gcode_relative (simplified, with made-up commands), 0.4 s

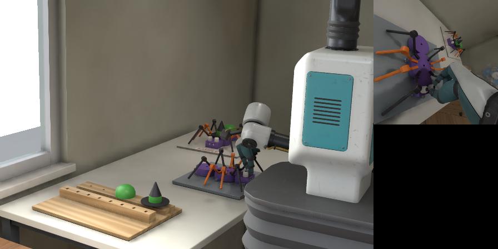R 352 -474 58, -18 -20 -96, 72 -69 1, 1, tips 16 35 124, 16 59 125, 6 45 63, -10 43 56, -22 41 51. Base. Camera -299 1294 663, 43 -87 -24, -89 -45 3

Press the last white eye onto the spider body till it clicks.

G91 G1 X-1.2 Y-0.4 Z-10.8 A0.0 B0.0 C0.0 S0.0
